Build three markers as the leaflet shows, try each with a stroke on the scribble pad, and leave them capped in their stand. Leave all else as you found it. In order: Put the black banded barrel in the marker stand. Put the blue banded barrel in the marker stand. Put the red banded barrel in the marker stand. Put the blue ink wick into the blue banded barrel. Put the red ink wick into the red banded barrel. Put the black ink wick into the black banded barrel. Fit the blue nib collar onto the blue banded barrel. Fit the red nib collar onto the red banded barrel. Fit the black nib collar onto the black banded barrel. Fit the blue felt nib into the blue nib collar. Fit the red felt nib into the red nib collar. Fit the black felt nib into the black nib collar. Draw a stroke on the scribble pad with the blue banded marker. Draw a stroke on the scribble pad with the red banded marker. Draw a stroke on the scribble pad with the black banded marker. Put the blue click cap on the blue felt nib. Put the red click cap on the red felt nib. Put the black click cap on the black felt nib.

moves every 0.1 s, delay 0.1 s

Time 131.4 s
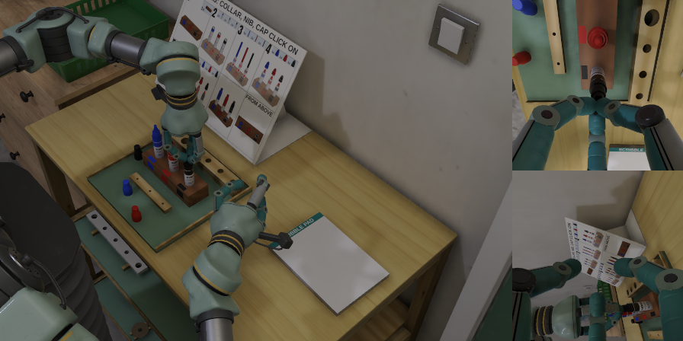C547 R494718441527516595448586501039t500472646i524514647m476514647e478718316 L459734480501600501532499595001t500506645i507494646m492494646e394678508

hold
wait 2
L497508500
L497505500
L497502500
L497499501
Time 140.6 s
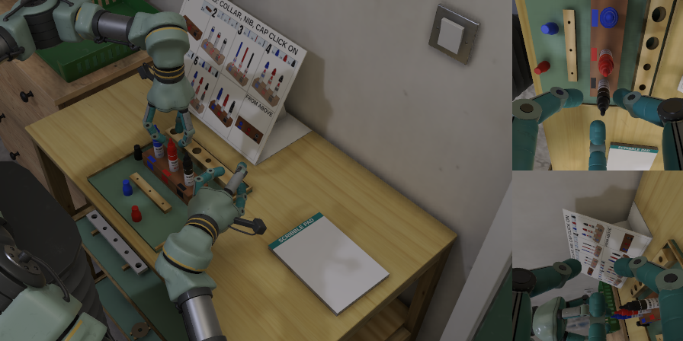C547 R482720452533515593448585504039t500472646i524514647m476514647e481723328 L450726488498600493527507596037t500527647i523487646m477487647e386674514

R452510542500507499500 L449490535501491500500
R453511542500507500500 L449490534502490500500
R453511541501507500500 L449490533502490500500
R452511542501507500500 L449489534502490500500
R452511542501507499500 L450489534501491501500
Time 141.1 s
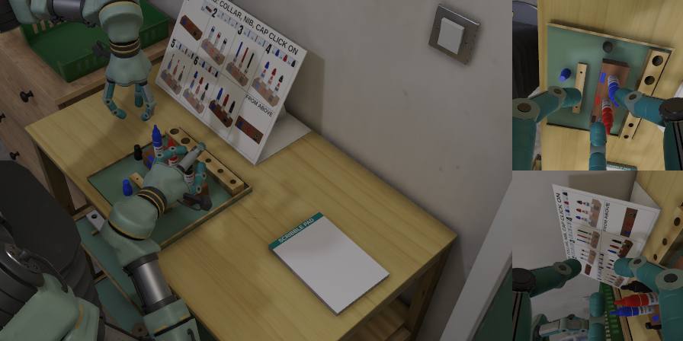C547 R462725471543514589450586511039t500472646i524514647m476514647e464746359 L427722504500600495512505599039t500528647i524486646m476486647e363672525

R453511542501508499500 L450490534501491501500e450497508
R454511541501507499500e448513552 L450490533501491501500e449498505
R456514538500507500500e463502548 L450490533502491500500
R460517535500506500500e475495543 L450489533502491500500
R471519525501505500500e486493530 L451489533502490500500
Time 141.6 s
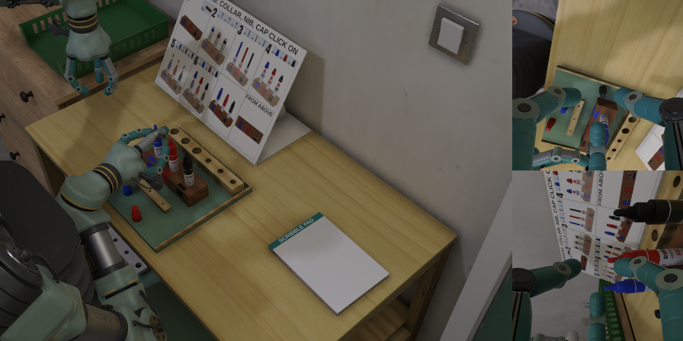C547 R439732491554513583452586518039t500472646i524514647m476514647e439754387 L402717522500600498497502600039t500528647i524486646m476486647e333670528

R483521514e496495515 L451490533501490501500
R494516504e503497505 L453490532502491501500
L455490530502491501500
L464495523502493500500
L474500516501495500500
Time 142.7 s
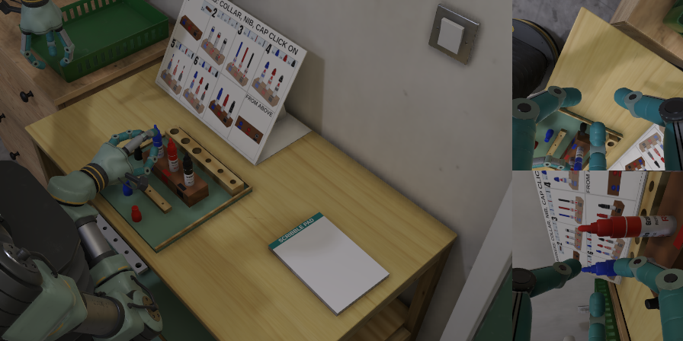C547 R435738495556512582453586519039t500472646i524514647m476514647e438753391 L378715539500600500481500598039t500528647i524486646m476486647e311669524

hold
L501498498
R501499498 L502498497
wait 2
R500498498
hold
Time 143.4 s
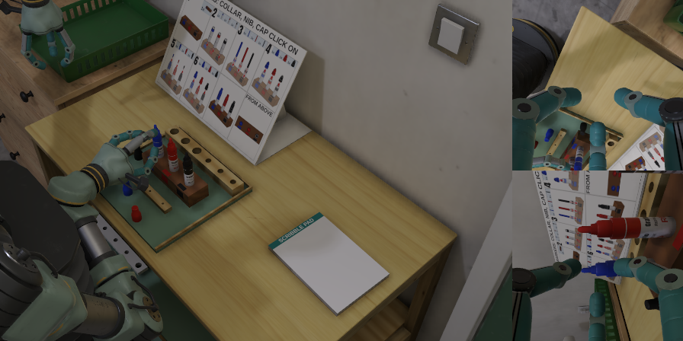C547 R435738495555512582453586519039t500472646i524514647m476514647e438753390 L379715538500600500481500598039t500528647i524486646m476486647e311669525

hold
R503505503
R505510507
R508515511
R508514511
R508512510
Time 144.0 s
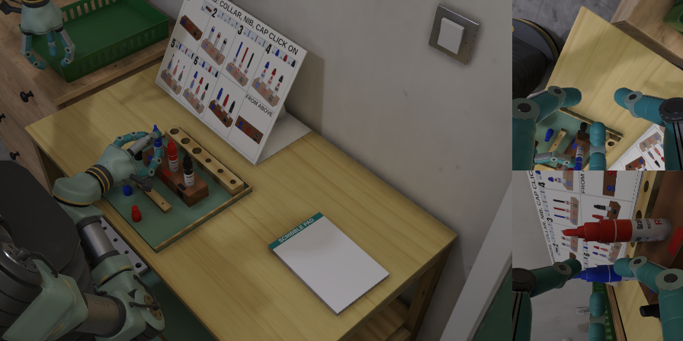C547 R438743499556512582453586519039t500472646i524514647m476514647e439753391 L379715538500600500481500598039t500528647i524486646m476486647e311669525

R506509508t500503500i496498500m504498500
R503505505t500504500i495498500m505498500
Rt500504500i495497500m505497500
Rt500504500i495497500m505497500
Rt500504501
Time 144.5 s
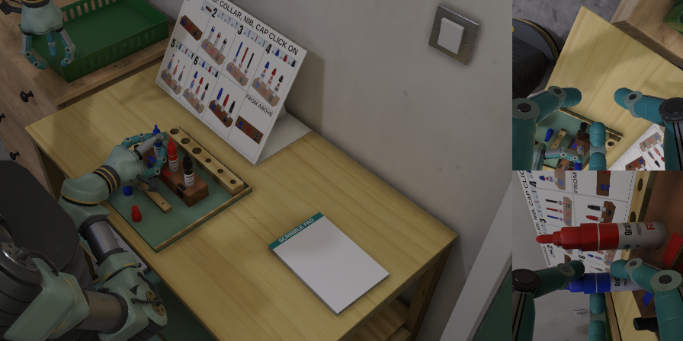C547 R439746501556512582453586519030t500477646i520511647m480511647e440752392 L379715538500600500481500598039t500528647i524486646m476486647e311669525

Rt500501500i498499499m502499499
Rt500503498i494497497m506497497
Rt500506497i490495495m510494495
Rt500508496i489495495m511493494
R500494499t500507497i491497496
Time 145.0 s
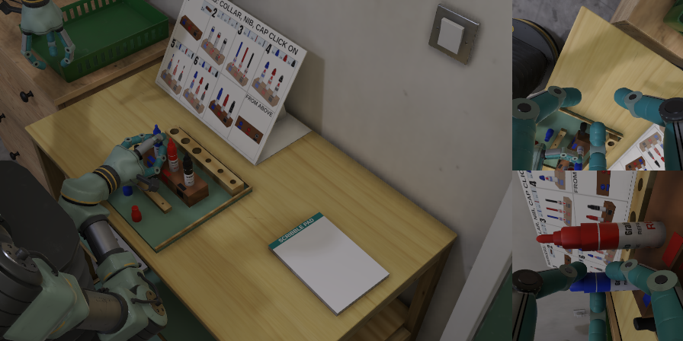C547 R439746501556512582453586519024t500479646i516508645m482511646e440752392 L379715538500600500481500598039t500528647i524486646m476486647e311669525

R500486499i493499497
R500473499m511492495
R500458499
R500446499i493500498m510491495
R500438498e500487524
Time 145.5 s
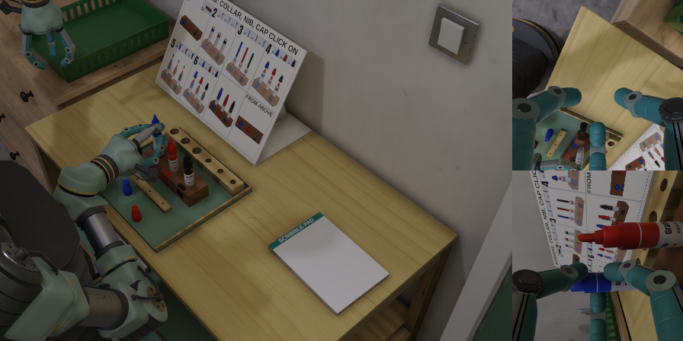C547 R439733501555512582453586519022t500480645i515507645m482511646e440750396 L379715538500600500481500598039t500528647i524486646m476486647e311669525

R503438496
R510440492
R519452487497499494500 L500498498
R526471483491497482500
R534492479486496470500i495501498m510491494
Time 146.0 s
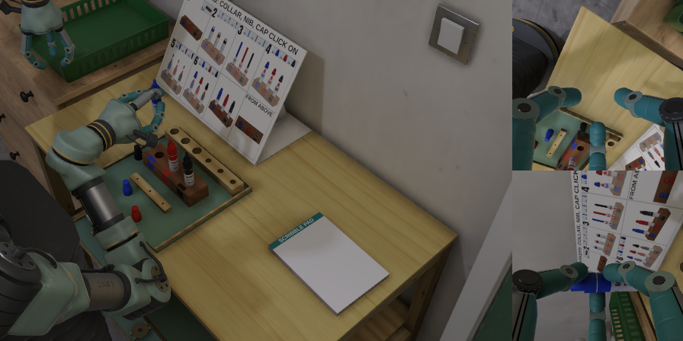C547 R443711499555512583456588517022t500480645i514507645m482510647e442745403 L379715538500600500481500598039t500528647i524486646m476486647e311669525

R542509474483495463500
R548518471482494462500
R550522469481494462500
R551522468481494463500
R551522468482494463500t500503499i500502501m508493496e557454445
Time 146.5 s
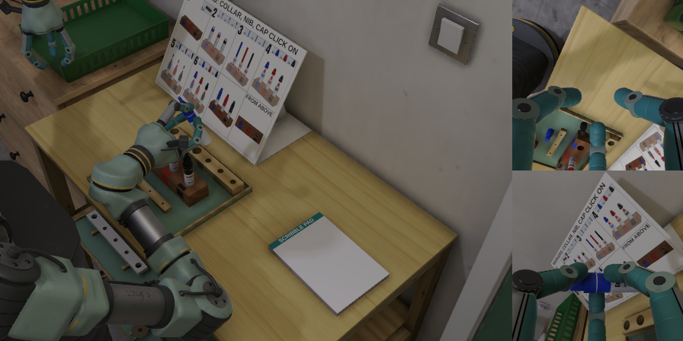C547 R463716487553504585510599489022t500480645i514508645m481510647e470735387 L379715538500600500481500598039t500528647i524486646m476486647e311669525

R551522468482494463500t500504498i499502500m509492495e549452447
R551523468482495463500t499505498i498501500m511491494e539453450
R551523468481495463500t499506497i496500499m512491493
R552522468481494463500
R552522468481494464500m511491494
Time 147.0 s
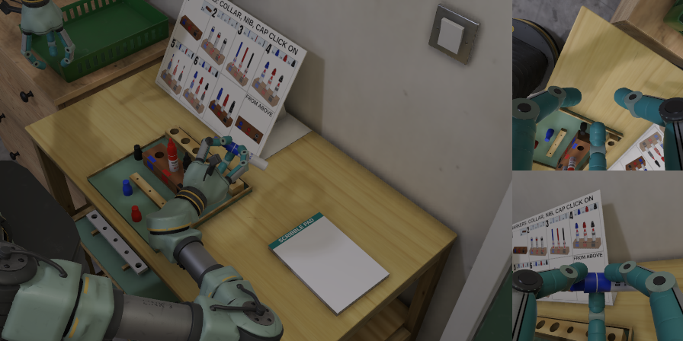C547 R486727474546500589563570467023t500480645i514508645m481510646e490715363 L379715538500600500481500598039t500528647i524486646m476486647e311669524

R551522469482494464500t499506498
R551522469482494464500t499506498
R551522469482494463500
R551522468481494463500
R550522468481495463500e504481486
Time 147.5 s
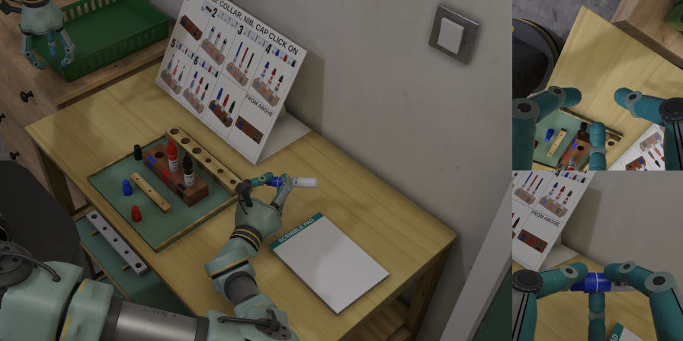C547 R511738459538502593592508462022t500480645i514508645m481510646e496699345 L379715538500600500481500598039t500528647i524486646m476486647e311669524

R549521470481495462500e504482493
R545519473481494461500
R540517476481494463500
R535516478484495470500t499506497i497501499
R529514482489497479500
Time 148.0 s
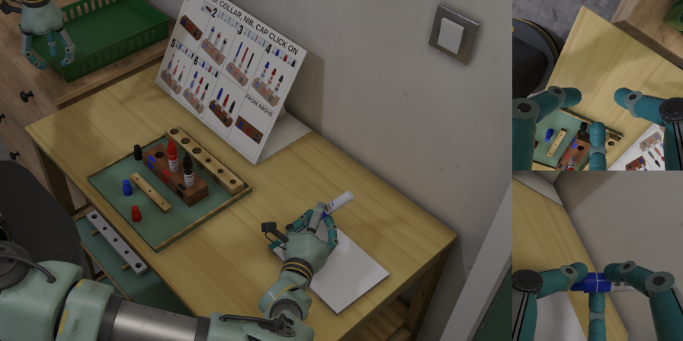C547 R529747448533508594584451475022t500480645i514508645m481510646e498694343 L379715538500600500481500598039t500528647i524486646m476486647e311669524

R522514486
R514511491
R506506495
R501501498
hold
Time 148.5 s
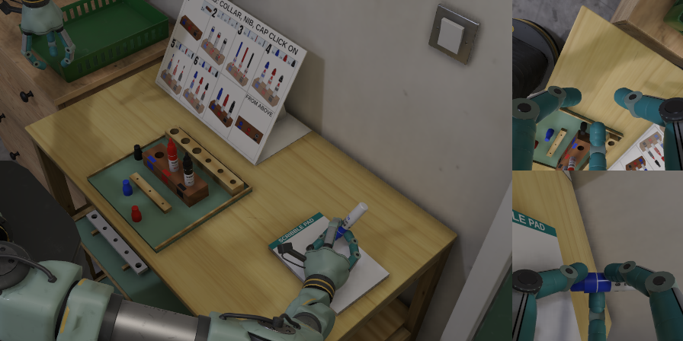C547 R537753443532511594577439481022t500480645i514508645m481510646e498695344 L379715538500600500481500598039t500528647i524486646m476486647e311669524

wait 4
R499498500
hold
hold
R498504499
R496509498
R492510496
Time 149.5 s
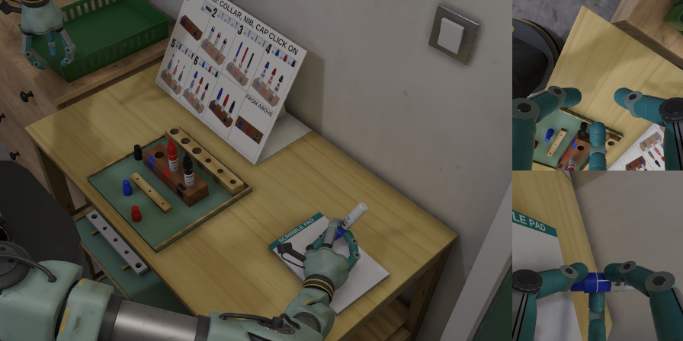C547 R537754443532511594577439481022t500480645i515508645m481510646e497696344 L379715538500600500481500598039t500528647i524486646m476486647e311669524

R488506494
R485502492
R483500491
R481500490
R481500490
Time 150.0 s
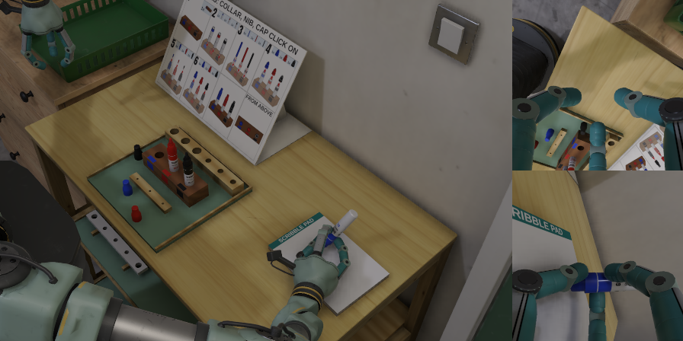C547 R531756441532510594577439480022t500480645i515508645m482510646e497697341 L379715538500600500481500598039t500528647i524486646m476486647e311669524

R481500491
R482499491e499498493
R482496491
R482491493
R481484501
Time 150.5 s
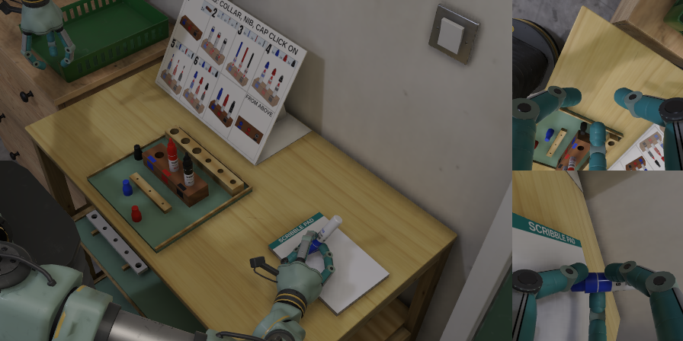C547 R523756437532511594577439480022t500480645i515508645m482510646e496696336 L379715538500600500481500598039t500528647i524486646m476486647e311669524

R480479510
R481480516
R484485515
R490491510
R495495504
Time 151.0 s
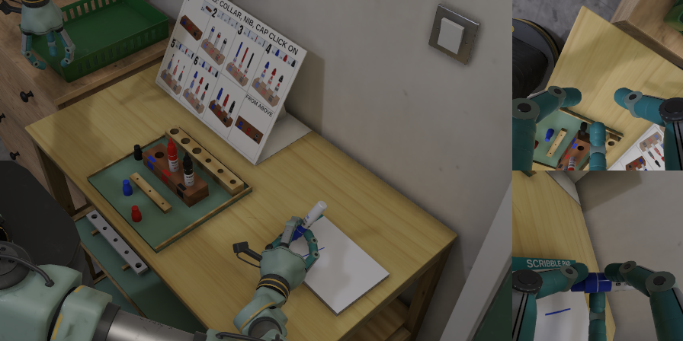C547 R516749442532511594577439480022t500480645i515508645m482510646e496694335 L379715538500600500481500598039t500528647i524486646m476486647e311669524

hold
hold
hold
R494493504
R488487508501500501500
R481482514505501509500
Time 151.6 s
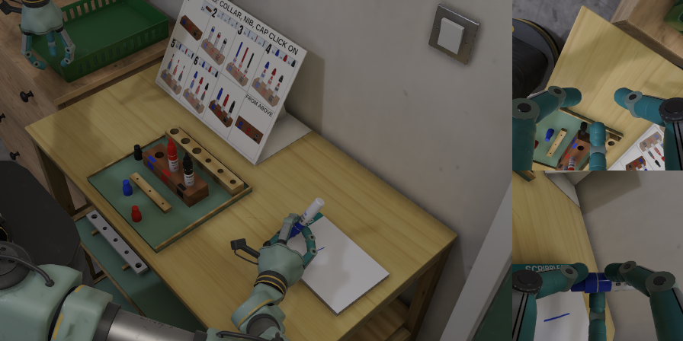C547 R514747443532511594577439480022t500480645i515508645m482510646e496693336 L379715538500600500481500598039t500528647i524486646m476486647e311669524

R476481517509503518500
R470481522514506530500e501510516
R465479525518507538500
R460477530521508542500
R456475533521508542500
